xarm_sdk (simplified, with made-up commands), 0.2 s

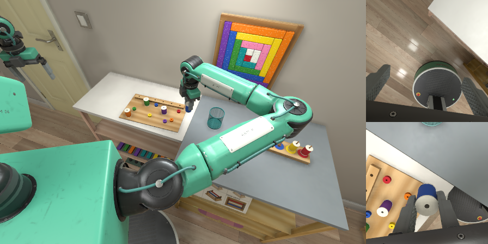R 485 -410 175, 1 1 -100, -97 -24 -1, 30. L 637 238 296, 0 0 -100, 0 -100 0, 110. Base. Camera -77 -271 753, 62 -13 -77, -17 -98 2
right.set_servo_cartesian([485.2, -410.0, 174.8, -179.5, 0.6, -76.3])
right.set_gripper_position(235)
left.set_servo_cartesian([636.8, 238.0, 296.0, 180.0, 0.1, 0.0])
left.set_gripper_position(850)
base.move(0.0, 0.0, 0.0)

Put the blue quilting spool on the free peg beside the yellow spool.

right.set_servo_cartesian([461.4, -461.1, 175.8, -179.6, 0.2, -76.3])
right.set_gripper_position(205)
left.set_servo_cartesian([636.9, 238.1, 295.9, 180.0, 0.1, 0.0])
